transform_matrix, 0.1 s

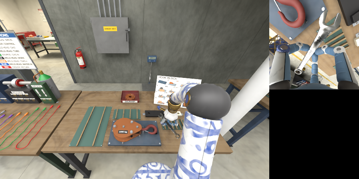R 456 -98 106, 0 -1 -100, 38 -93 1, 12, tips 0 -21 133, 6 7 129, -9 8 130. Base. Camera 27 151 745, 80 0 -60, -1 -100 0
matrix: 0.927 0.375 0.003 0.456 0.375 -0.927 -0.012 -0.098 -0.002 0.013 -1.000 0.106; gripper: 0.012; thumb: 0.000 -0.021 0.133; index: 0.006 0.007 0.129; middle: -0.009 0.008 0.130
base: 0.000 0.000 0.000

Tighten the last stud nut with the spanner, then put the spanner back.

matrix: 0.951 0.309 0.010 0.475 0.309 -0.951 -0.016 -0.152 0.004 0.019 -1.000 0.106; gripper: 0.000; thumb: 0.000 -0.015 0.130; index: 0.006 0.003 0.128; middle: -0.008 0.004 0.128
